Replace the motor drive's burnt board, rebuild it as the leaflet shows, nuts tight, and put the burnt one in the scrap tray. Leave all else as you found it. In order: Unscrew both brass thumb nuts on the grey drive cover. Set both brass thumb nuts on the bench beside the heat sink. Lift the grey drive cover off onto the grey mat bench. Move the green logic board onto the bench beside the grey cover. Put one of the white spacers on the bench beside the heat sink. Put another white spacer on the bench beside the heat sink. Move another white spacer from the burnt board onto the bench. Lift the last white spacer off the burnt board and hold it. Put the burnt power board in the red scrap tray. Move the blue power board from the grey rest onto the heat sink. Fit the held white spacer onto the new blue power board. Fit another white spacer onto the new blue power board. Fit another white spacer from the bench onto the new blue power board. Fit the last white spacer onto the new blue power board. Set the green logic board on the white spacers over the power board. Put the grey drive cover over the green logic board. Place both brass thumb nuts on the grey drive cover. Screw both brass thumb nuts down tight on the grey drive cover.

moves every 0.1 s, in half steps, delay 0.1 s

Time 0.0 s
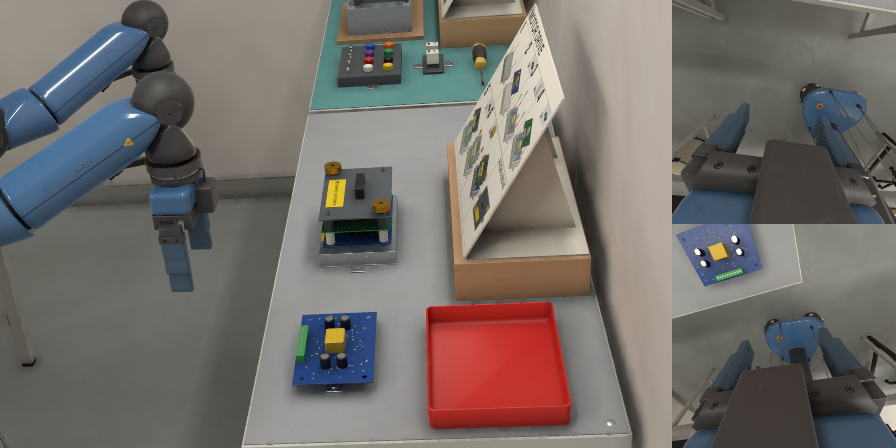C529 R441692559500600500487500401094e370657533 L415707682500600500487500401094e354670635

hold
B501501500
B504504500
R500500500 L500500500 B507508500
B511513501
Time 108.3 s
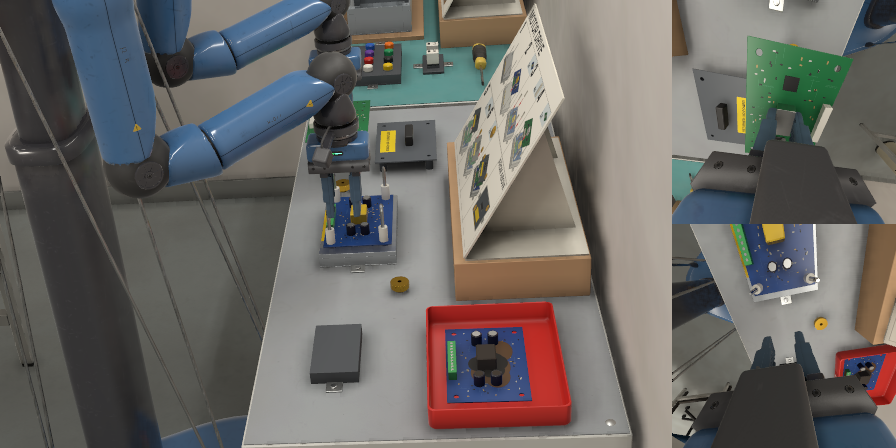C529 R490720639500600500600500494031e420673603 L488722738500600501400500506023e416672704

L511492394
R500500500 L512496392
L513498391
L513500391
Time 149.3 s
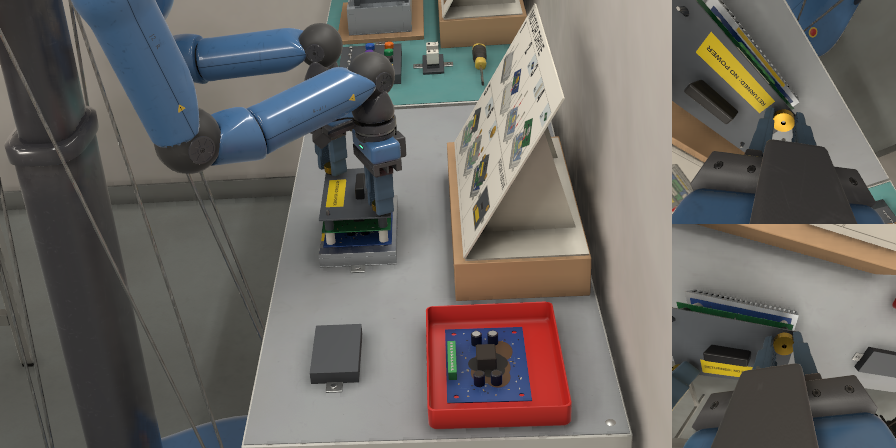C529 R504728657500600500513500401027e437671614 L484728696500600500457500590029e406670715

R502498501500594500500 L502500501500594500500
R502498501500516500500 L502500501500518500500
R502498501500434500500 L502500501500434500500
R498500499500398500500 L502500501500396500500
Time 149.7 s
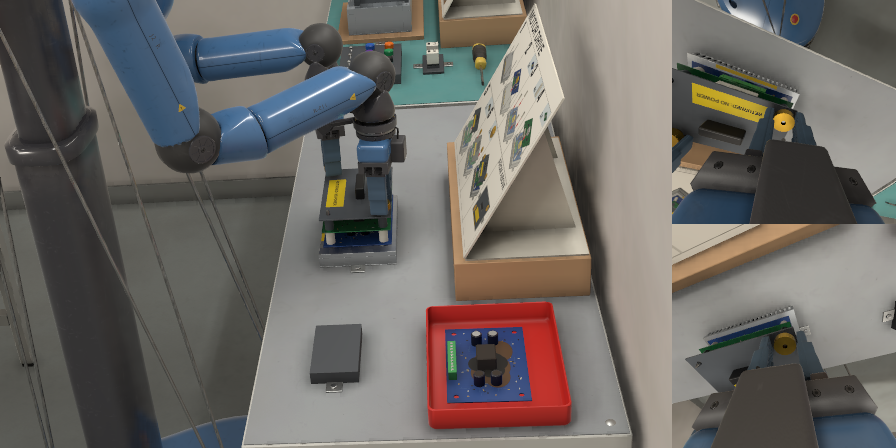C529 R504728657500600500489500401036e437670614 L484728696500600500481500598029e406670715

R498500499500392500500 L502500501500390500500
R500502500500392500500 L500500500500390500500
R500500500500390500500 L500498500500390500500
R500500500500390500500 L500498500500390500500
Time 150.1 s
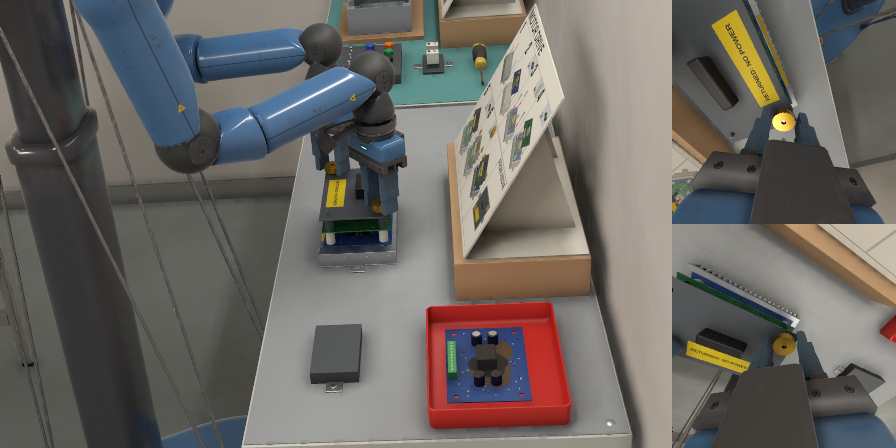C529 R504728657500600500565500424036e437671614 L484728696500600500415500552036e406670715

R500500500500392500500 L500500500500392500500
R500500500500392500500 L498500499500392500500
R500498500500392500500 L498500499500390500500
R500498500500392500500 L500500500500390500500
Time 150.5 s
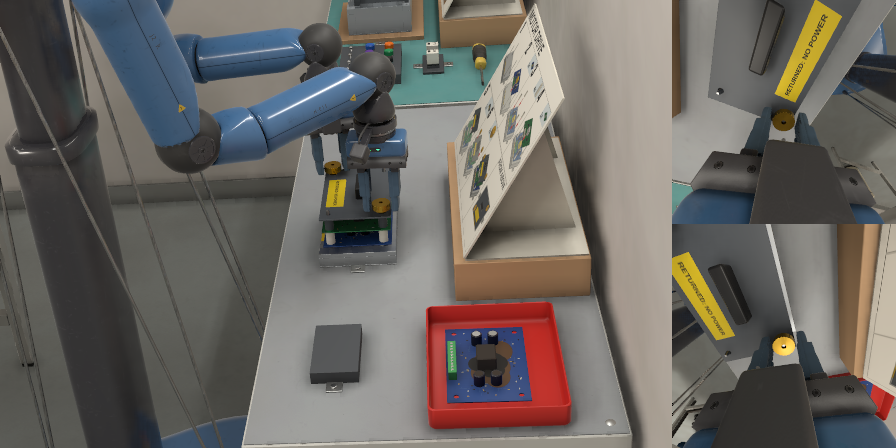C529 R504728657500600500600500497036e437671614 L484728696500600500404500472036e406670715

R499500502500392500500 L500500500500392500500
R500500500500390500500 L500500500500392500500
R500500500500390500500 L500500500500392500500
R498500499500392500500 L500498500499392502500
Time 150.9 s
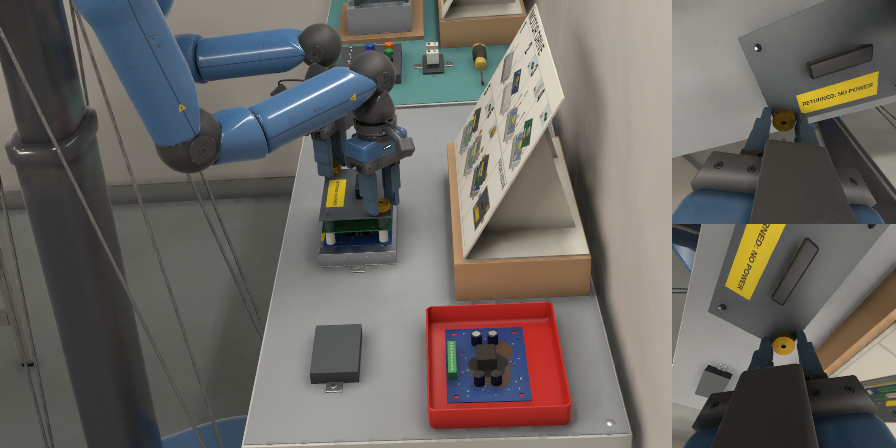C529 R504728657500600500570500572036e437670614 L484728696500600500456500410036e406670716

R498500499500392500464 L500498500499392502464
R500500500500392500500 L500500500500392500500
R500500500500398500500 L500500500500398500500
R500498500500438500500 L500500500500436500500
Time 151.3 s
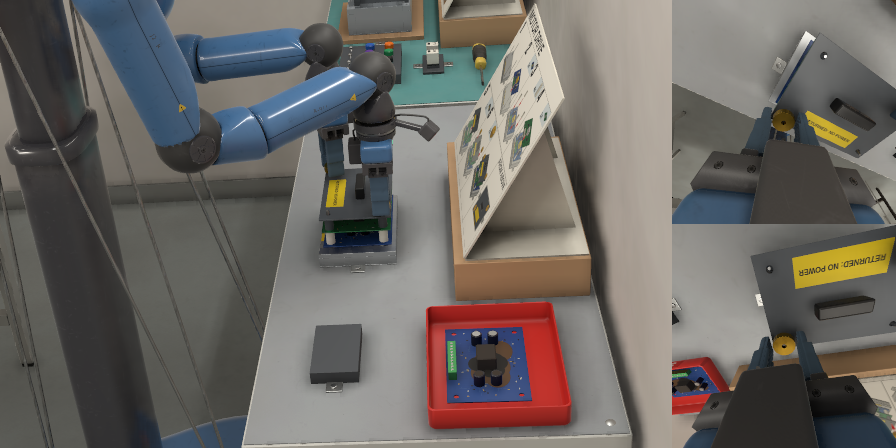C529 R504728657500600500495500600035e437670614 L484728696500600500535500406030e407670715

R500498500500478500500
hold
hold
L500500500500500500500
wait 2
R500498500500546500500 L500500500500546500500
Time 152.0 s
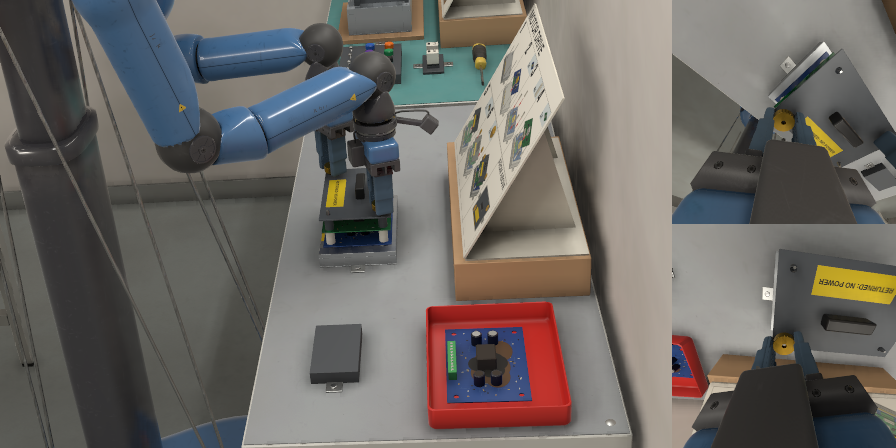C529 R504728657500600500476500597029e437670614 L484728696500600500552500415029e407670715

R500498500500592500500 L500500500500592500500
R500498500500608500500 L500500500500606500500
R500498500500608500500 L500500500500608500500
R499498502500610500500 L500498500500610500500
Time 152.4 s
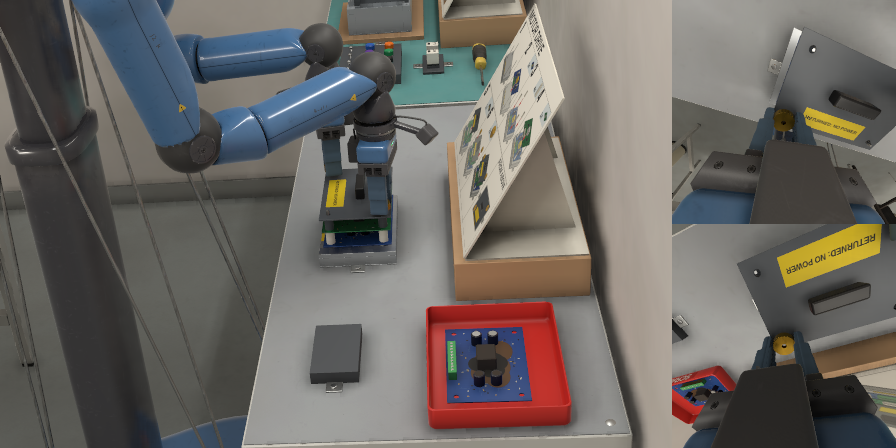C529 R504728657500600500531500595029e437670614 L484728696500600500500500400029e407670715

R499498502500608500500 L500498500500608500500
R499498502500608500500 L500498500500608500500
R499498502498610499500 L500498500500610500500
R499498502498608499500 L500498500500610500500
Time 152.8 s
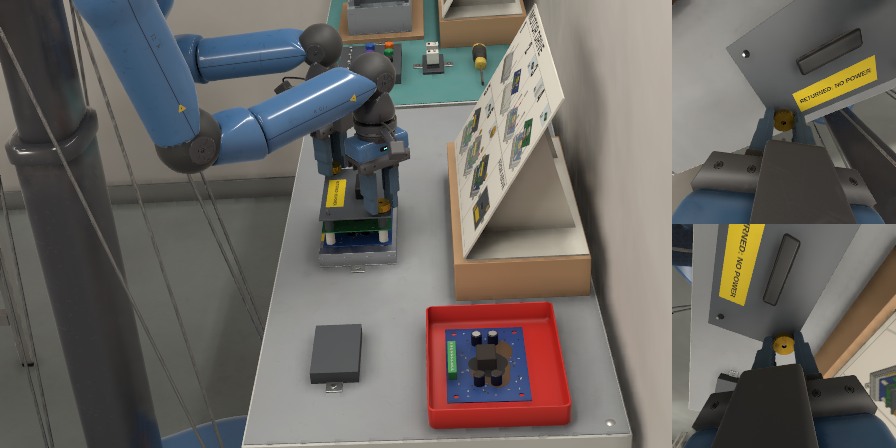C529 R504728657500600500595500532029e437671614 L484728696500600500420500440029e406670715

R501498503500608500500 L500498500500608500500
R501498503500608500500 L500498500500608500500
R502498501500608500500 L500498500500608500500
R502498501500608500500 L500498500500608500500
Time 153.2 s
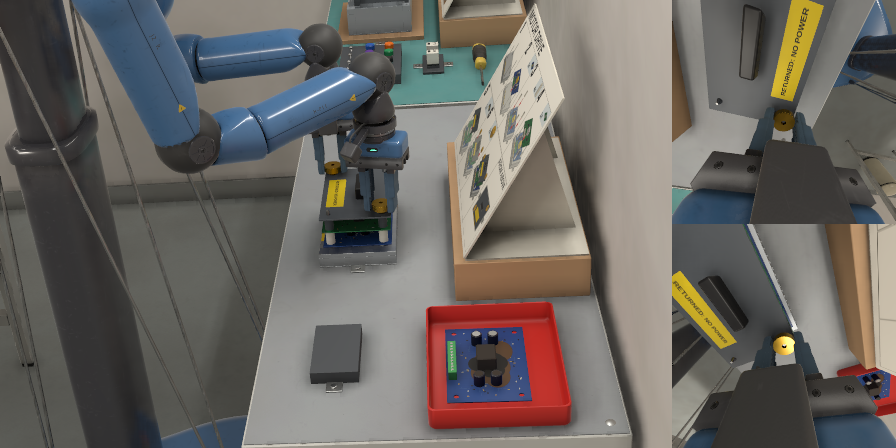C529 R504728657500600500592500461029e437671614 L484728696500600500400500509029e406670715

R502498501501610498500 L500498500500610500500
R502498501501610498500 L500498500500610500500
R502498501500610500510 L500498500500608500510
R502498501500608500507 L500498500500608500507
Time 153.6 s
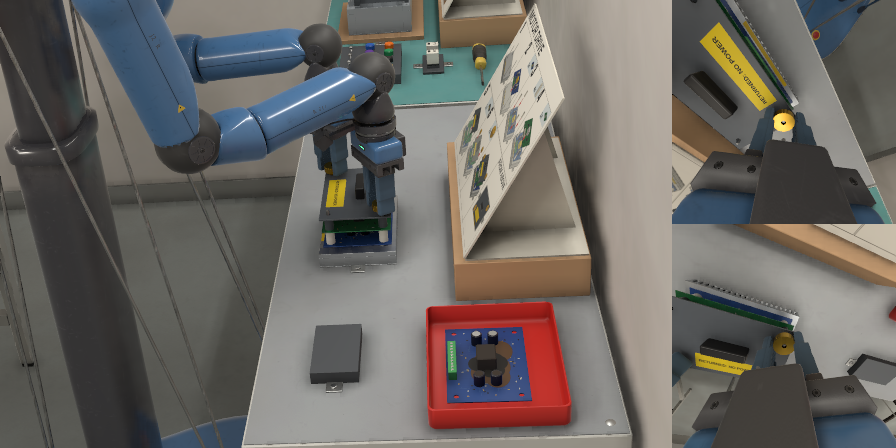C529 R504728657500600500533500406029e437671614 L484728696500600500440500580029e406670715

R502498501500594500500 L500498500500594500500
R502498501498516499500 L500498500500516500500
R502498501499434497500 L500498500500434500500
R500500500500398500500 L500500500500400500500
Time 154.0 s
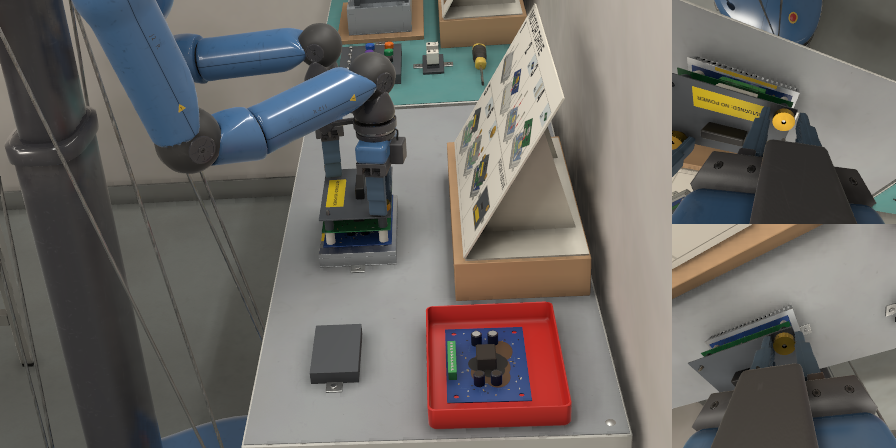C529 R504728657500600500481500402037e437670614 L484728696500600500488500599039e406670715

R498500499500392500500 L500500500500392500500
R498500499500392500500 L499500502500392500500
R498500499500392500500 L499500502500392500500
R500498500500392500500 L500500500500390500500
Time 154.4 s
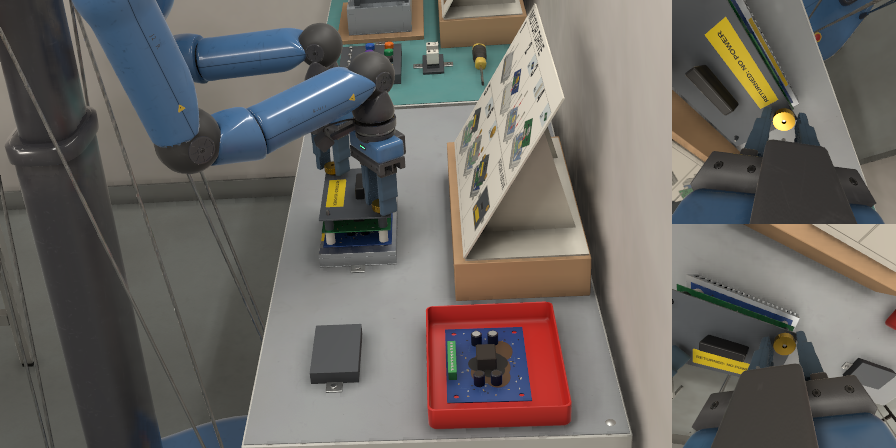C529 R504728657500600500557500418036e436671614 L484728696500600500421500561036e406670715

R500498500500390500500 L500500500500390500500
R500500500500390500500 L500500500500392500500
R500500500500392500500 L500500500500392500500
R500500500500392500500 L498498499500392500500
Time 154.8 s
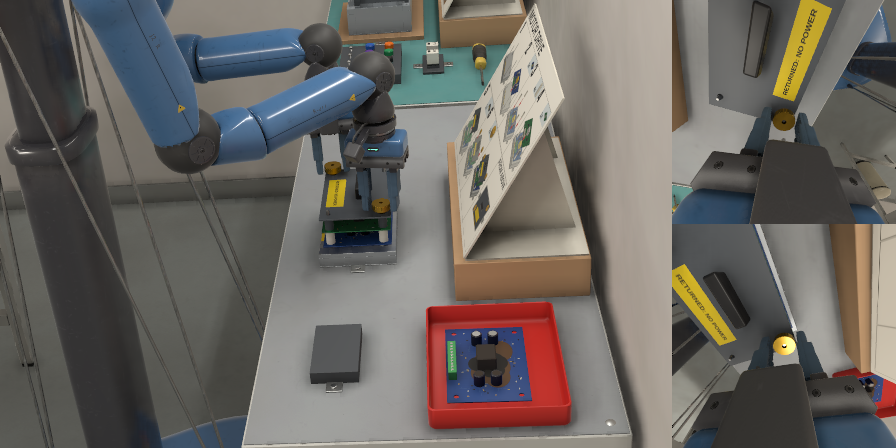C529 R504728657500600500599500487036e437671614 L484728696500600500402500482036e406670715

R500500500500392500500 L498498499500392500500
R500500500500392500500 L500500500500390500500
R500498500500390500500 L500500500498390499500
R500498500500390500500 L500500500498392499500
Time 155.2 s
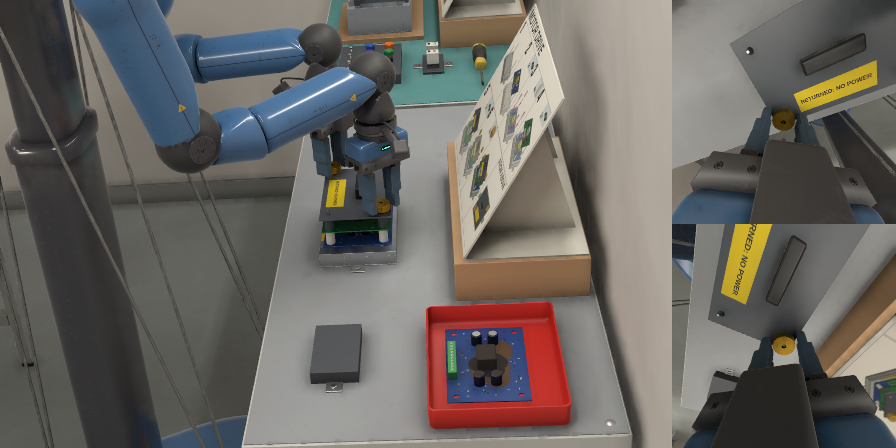C529 R504728657500600500570500572036e437670614 L484728696500600501456501410036e406670716

R500500500500392500464 L500500500500392500464
R498500499500392500500 L500500500499392502500
R500500500501406498500 L500498500500406500500
R500500500501484498500 L500498500500482500500
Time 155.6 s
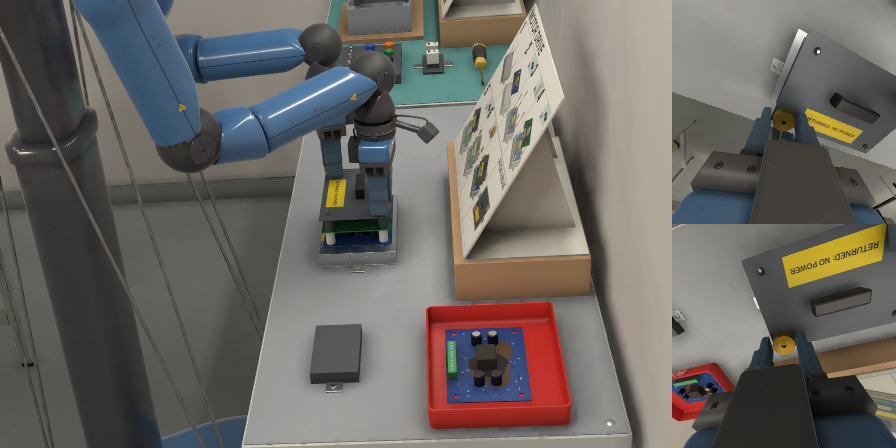C529 R504728657499600500504500600030e437670614 L484728696500600500526500403032e406670715

R500500500500566500500 L500498500500566500500
R500500500500602500500 L500498500500602500500
R500500500500608500500 L500498500500608500500
R500500500500608500500 L500498500500610500500
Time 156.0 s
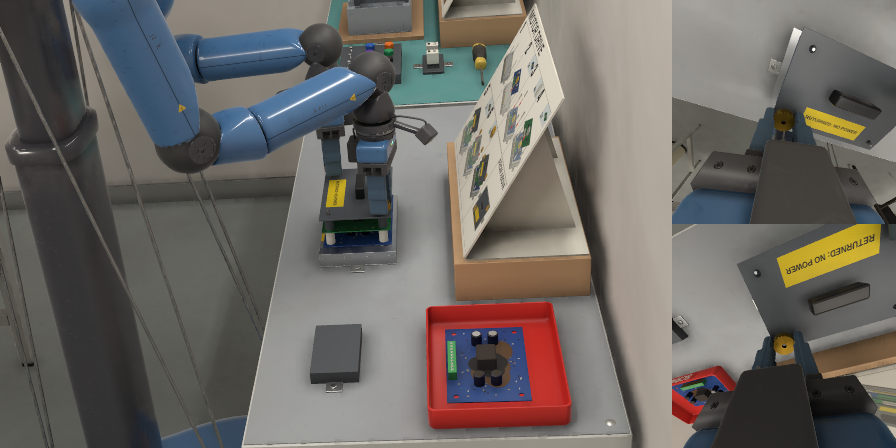C529 R504728657500600500540500591029e437671614 L484728696500600500490500401029e406670715

R500500500500610500500 L500498500500610500500
R500500500500608500500 L500498500500608500500
R500500500500608500500 L500498500500608500500
R500500500500608500500 L500498500500608500500
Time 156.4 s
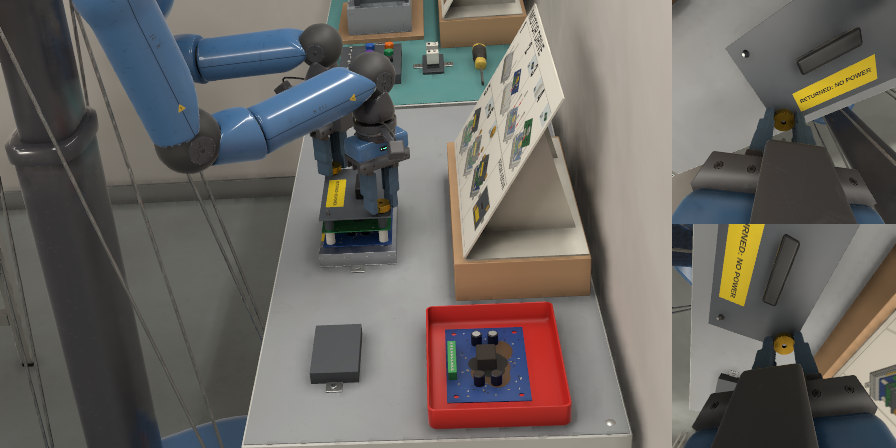C529 R504728657500600500595500532029e437671614 L484728696500600500420500441029e406670715

R500500500500610500500 L500498500500608500500
R500500500500610500500 L500498500500608500500
R502500501500608500500 L500498500500610500500
R502500501500608500500 L500498500500610500500
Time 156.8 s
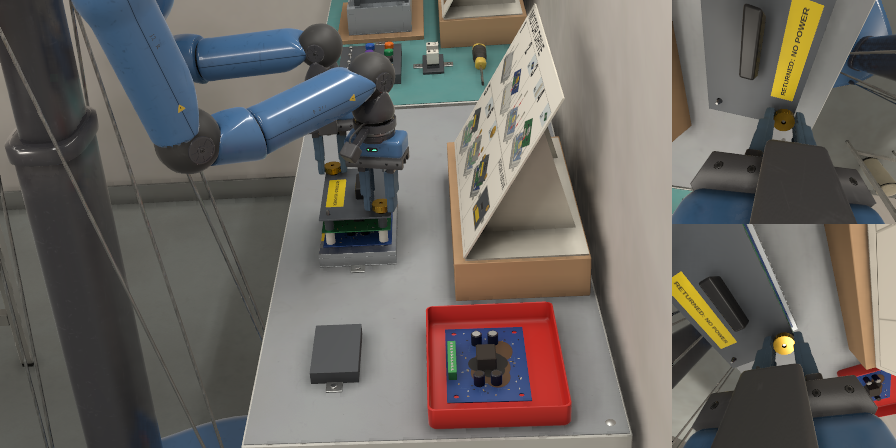C529 R504728657500600500592500461029e437671614 L484728696500600500400500509029e406670715

R502500501500606500500 L500498500500604500500
R502498501500580500500 L500498500500578500500
R498500499500466500500 L500500500500466500500
R498500499
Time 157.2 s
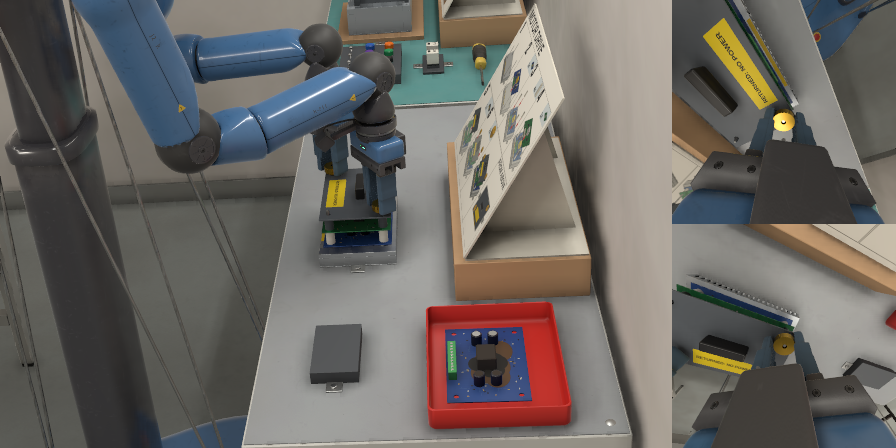C529 R504728657500600500544500410029e437671614 L484728696500600500432500573029e406670715

hold
hold
hold
L500500500500540500500
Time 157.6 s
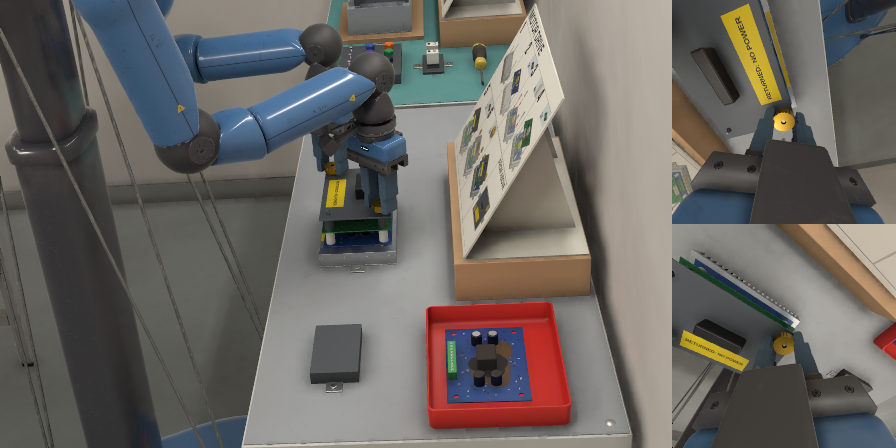C529 R504728657500600500566500425029e437671614 L484728696500600500415500552029e406670715

L500500500500580500500
L500500500500592500500
L500500500500592500500
L500500500500594500500
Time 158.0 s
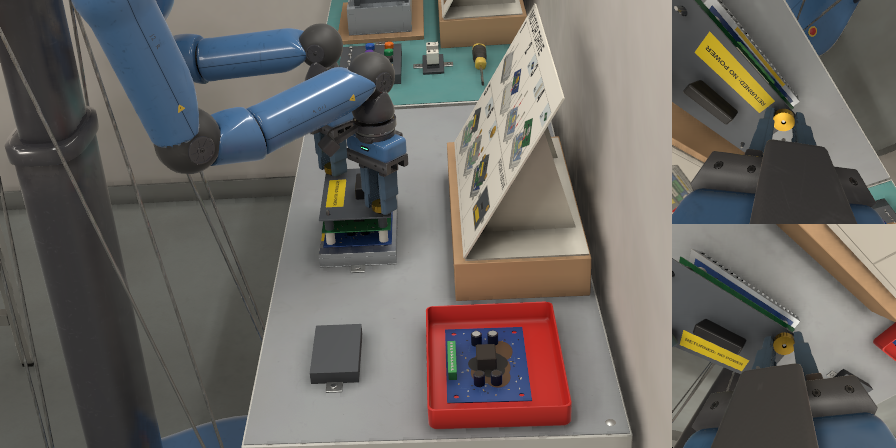C529 R504728657500600500566500425029e437671614 L484728696500600500447500585029e406670715

L500500500500500500500
hold
hold
hold
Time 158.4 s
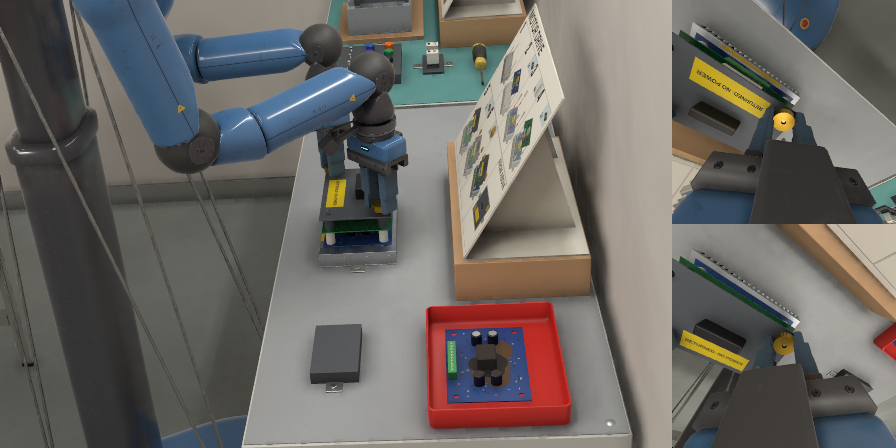C529 R504728657500600500566500425029e436671614 L484728696500600500462500593029e406670715

hold
R500500500500508500500 L500500500500508500500
R500500500500544500500 L500500500500544500500
R500500500500578500500 L500500500500578500500
R500500500500560500500 L500500500500560500500
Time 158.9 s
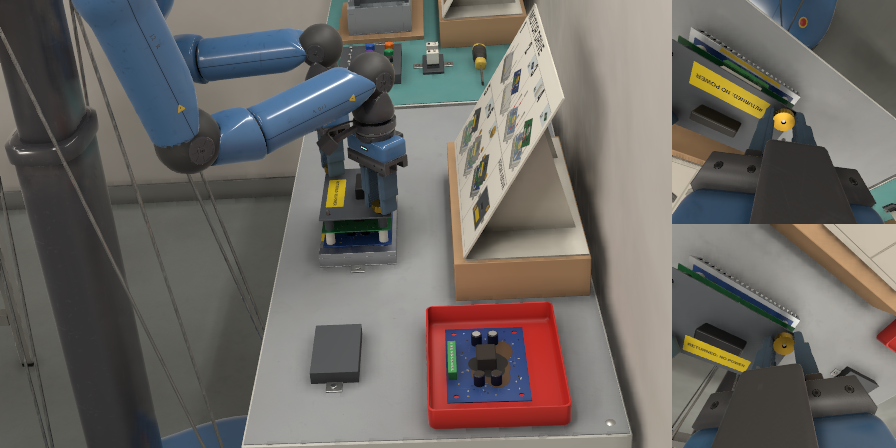C529 R504728657500600500556500417030e436671614 L484728696500600500475500597030e406670715

R500500500500524500500 L500500500500524500500
hold
hold
hold
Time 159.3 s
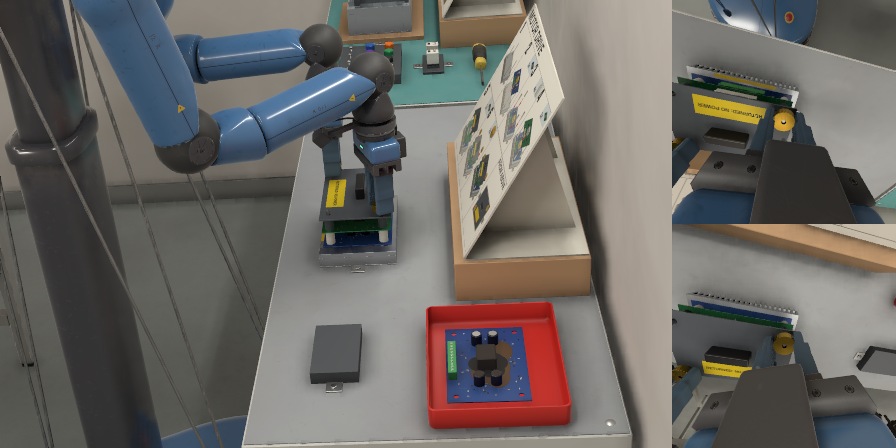C529 R504728657500600500531500405028e436671614 L484728696500600500502500600028e406670715

hold
L498500499
R498500499
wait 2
R498500499500544500500 L498500499500498500510
R498500499500580500500 L498500499500492500507
R500500500500558500500 L498500499500454500500
R501500498500524500500 L498500499500410500500
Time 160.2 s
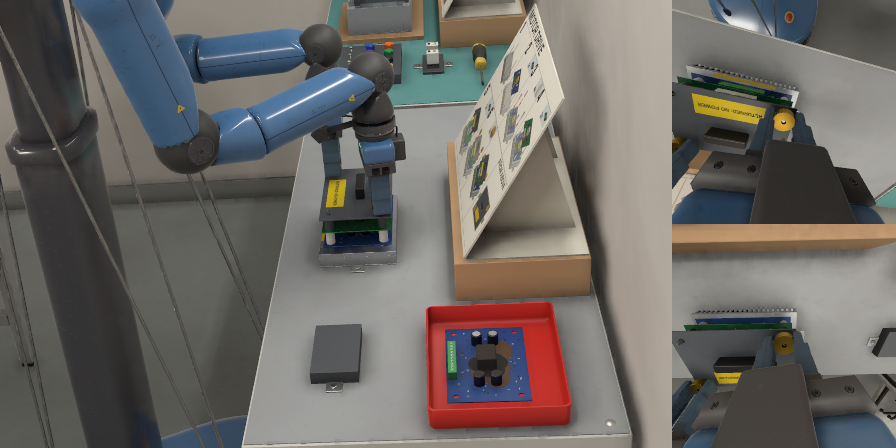C529 R504728657500600500503500400027e436671614 L484728696500600500500500600035e406670715

L500500500500394500500
R501500498500506500500 L502498501500392500465
L500498500500392500500
L500498500500398500500
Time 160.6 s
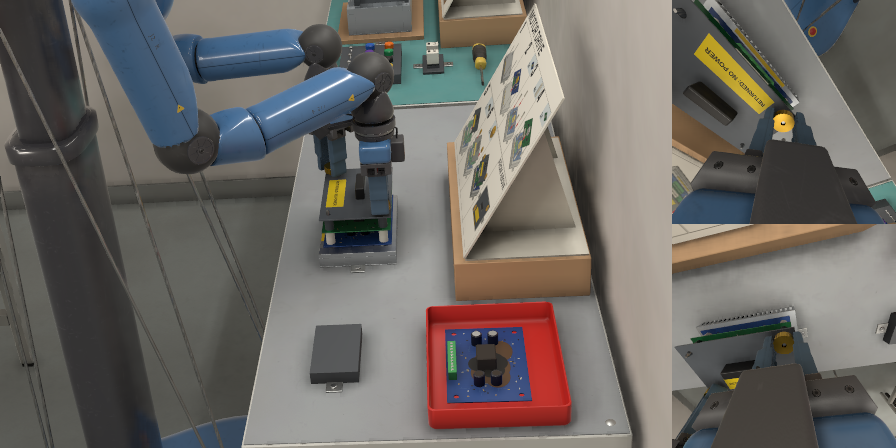C529 R504728657500600500495500400027e436671614 L484728696500600500433500574028e406670715

L500498500500436500500
L500498500500484500500
L499498502500540500500
L500498500500576500500
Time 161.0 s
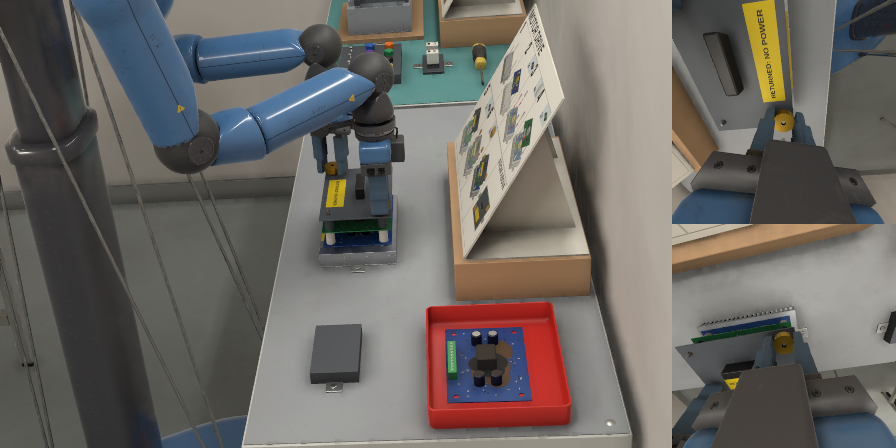C529 R504728657500600500494500400027e436671614 L484728696500600500407500536027e406670715

L500498500500558500500
hold
hold
hold
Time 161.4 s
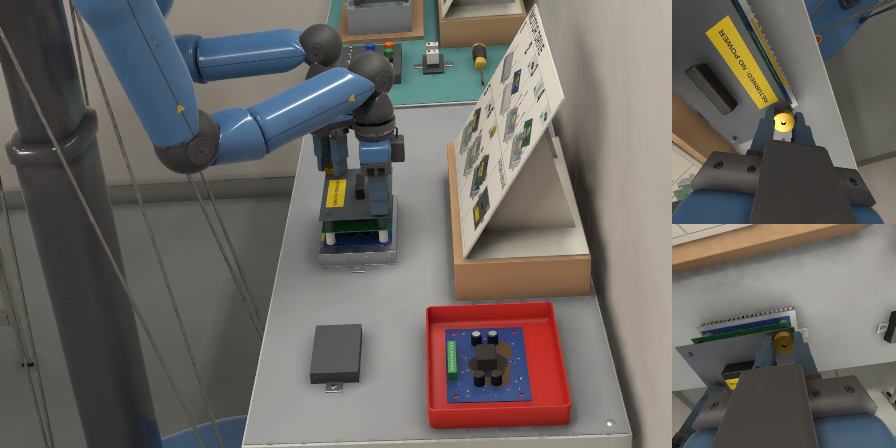C529 R504728657500600500494500400027e436671614 L484728696500600500425500566027e406670715

hold
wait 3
R501500498500534500500 L498496499500546500500
R501500498500560500500 L498496499500584500500
R501500498500544500500 L498496499500562500500
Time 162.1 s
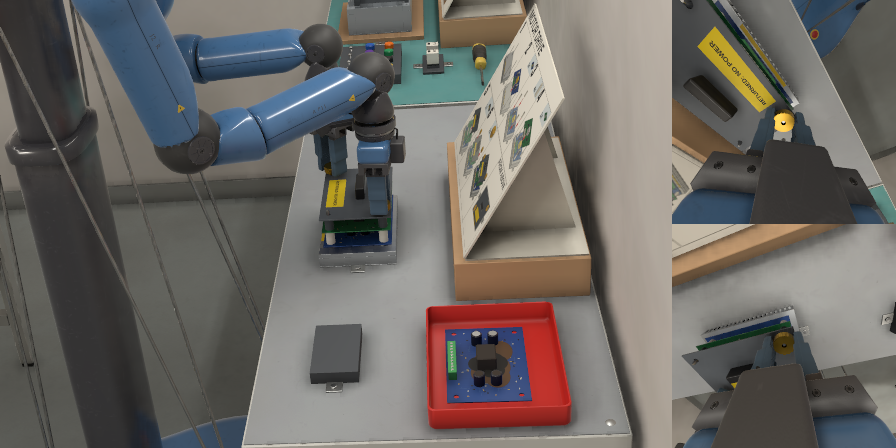C529 R504728657500600500478500402029e436671614 L484728696500600500442500582027e406670715

R499500497500518500500
R498500499 L500498500501508498500
hold
hold
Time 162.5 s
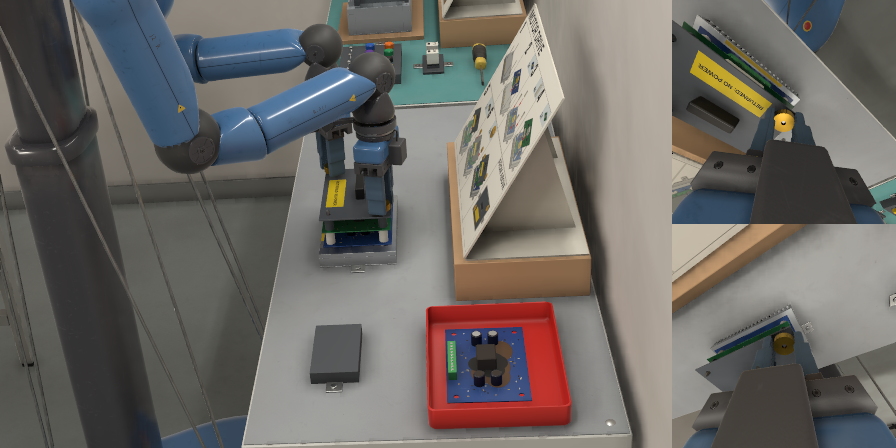C529 R504728657500600500466500406029e436671614 L484728696500600500457500590027e406670715

R498500499500502500513
hold
hold
hold
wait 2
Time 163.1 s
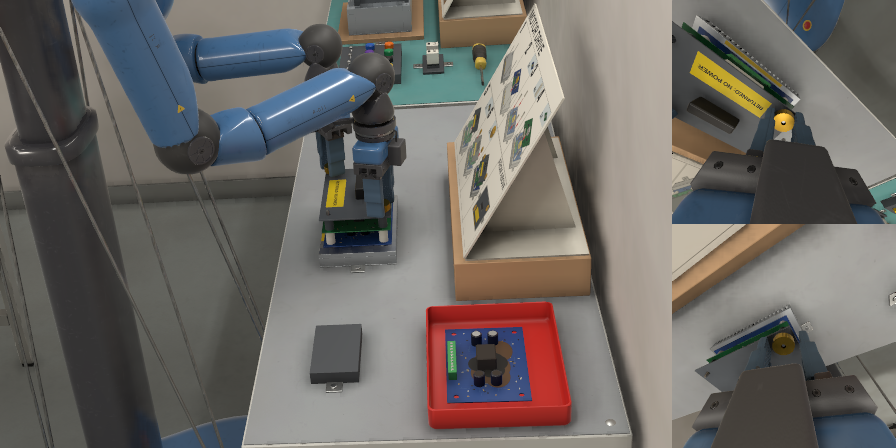C529 R504728657500600500465500406042e436671614 L484728696500600500457500590027e406670715

R500496500500500500540 L499498497500502500515
R500486500500500500540
R498474496500498500538 L498494499500502500540
R487468478500488500500 L500484500500502500540
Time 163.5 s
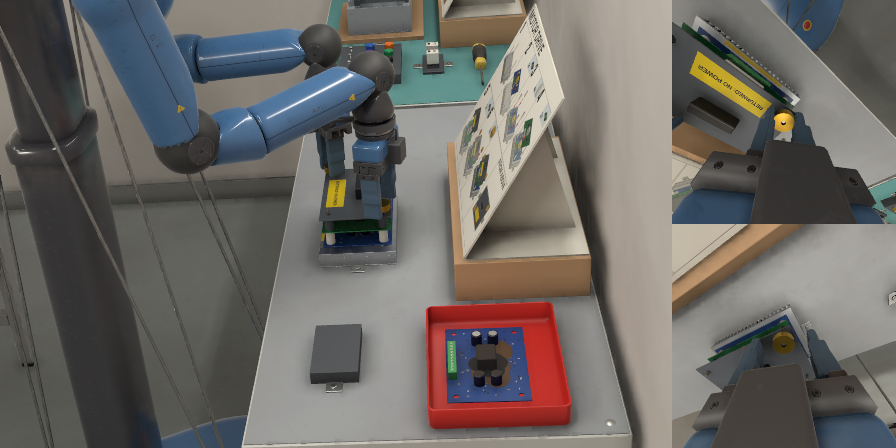C529 R504727657500600500465500406070e436671614 L484728696500600500457500590027e406670716

R477468458500474500500 L501474503500500500540
R466474437500460500500 L506468520500488500540
R457480425500450500500 L514466542500474500500
R453482420500446500500 L524472561500460500500
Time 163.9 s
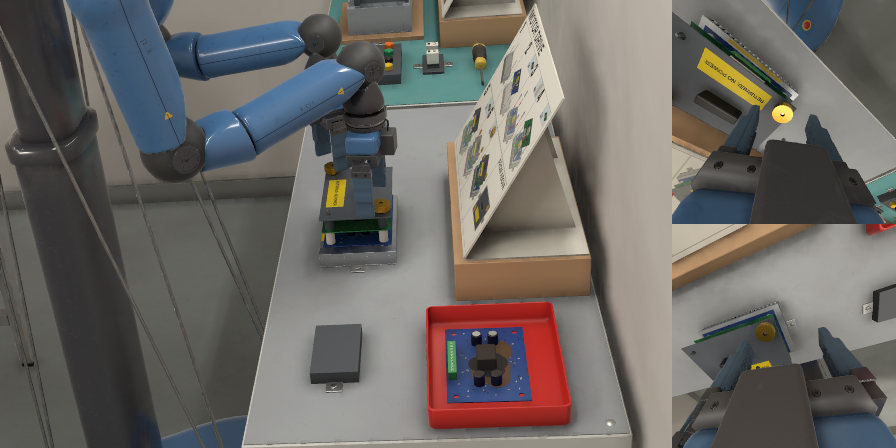C529 R499720648500600501483501401094e430672609 L484723698500600500455500589073e406670715

R456484422497450501500 L529480576502450501500
R466488437497462501500 L532482583502446501500
R476490455499476502500 L533482581500448500500
R487494478500488500500 L526486565500462500500
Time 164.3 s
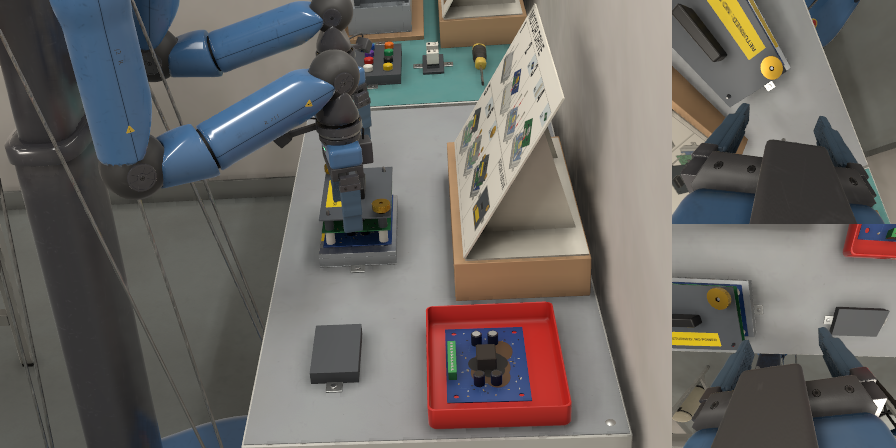C529 R489716631500600501521500402094e416673602 L491717715500600499423500564094e414672708

R497500493 L517490545502476501500
L509496524
R500500500 L502498508
hold
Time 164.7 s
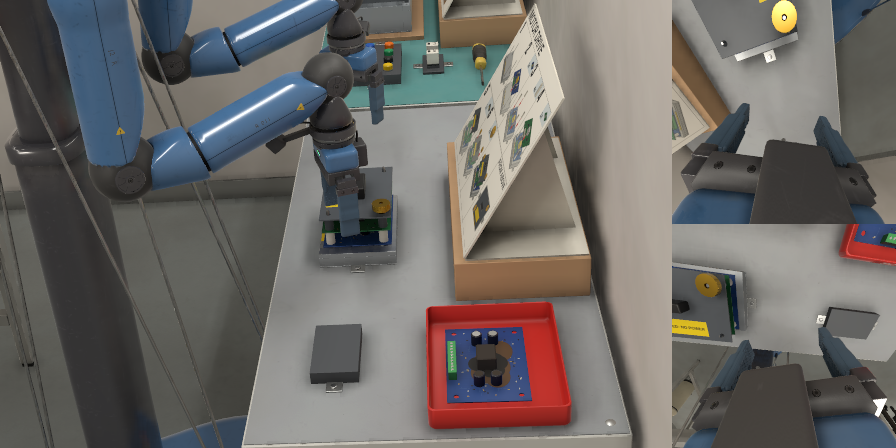C529 R489716629500600501524501403094e415673601 L494716724500600499414500552094e418672707

hold
hold
hold
L502502501
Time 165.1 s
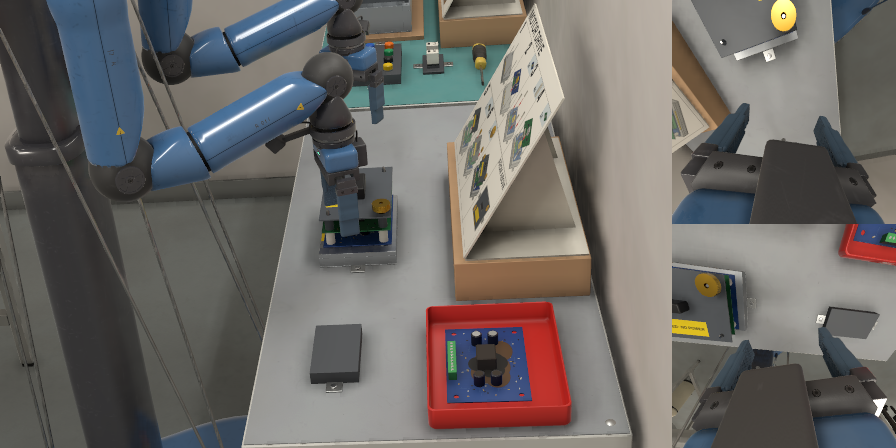C529 R488716629500600500524500403094e415673601 L494716724500600500414500552094e418672707

hold
hold
hold
hold
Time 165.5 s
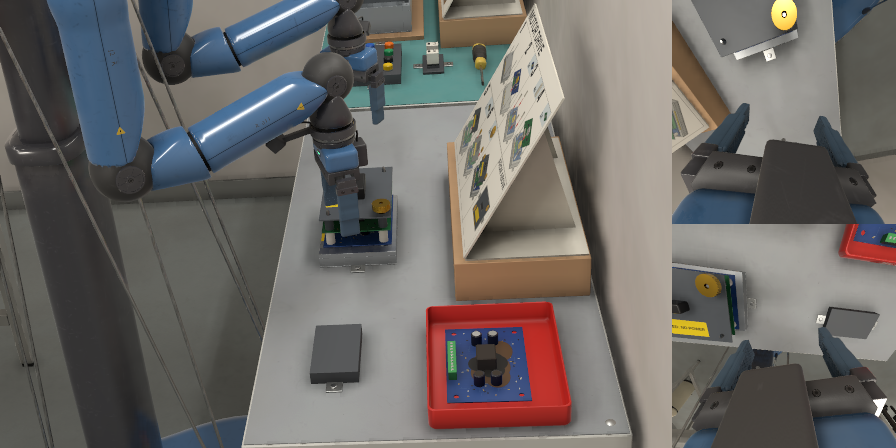C529 R489716629500600500524500403094e415673601 L494716724500600500414500552094e418672707

hold
hold
hold
hold
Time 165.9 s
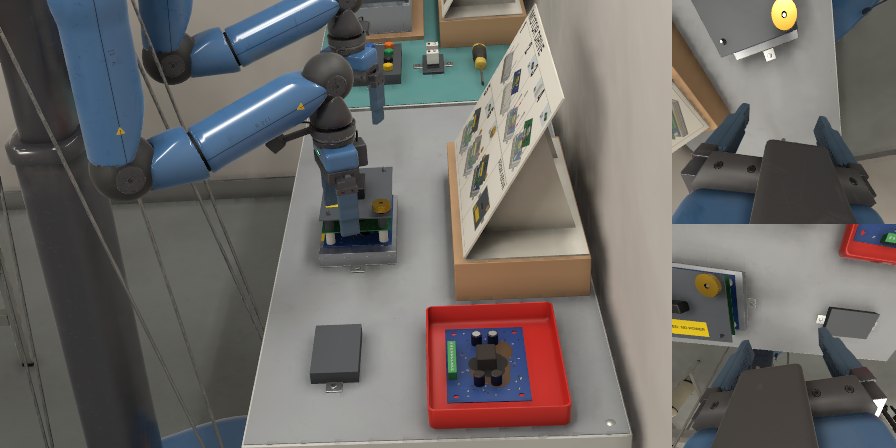C529 R489716629500600500524500403094e415673601 L494716724500600500414500552094e418672707

hold
hold
hold
hold
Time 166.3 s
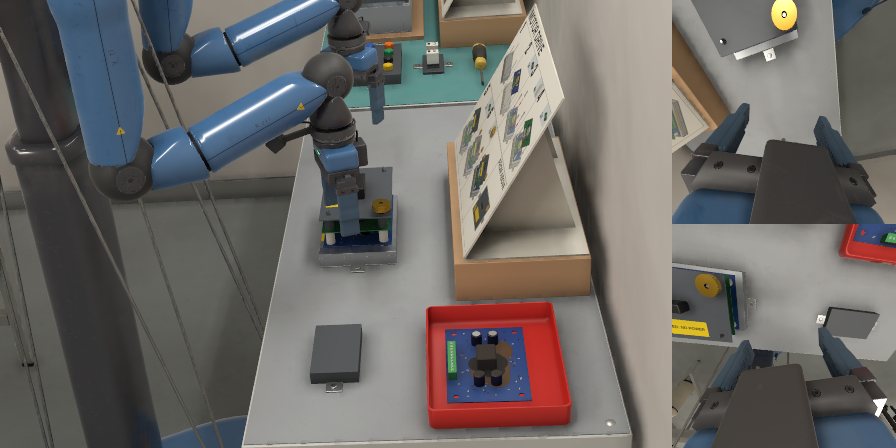C529 R489716629500600500524500403094e415673601 L494716724500600500414500552094e418672707

done
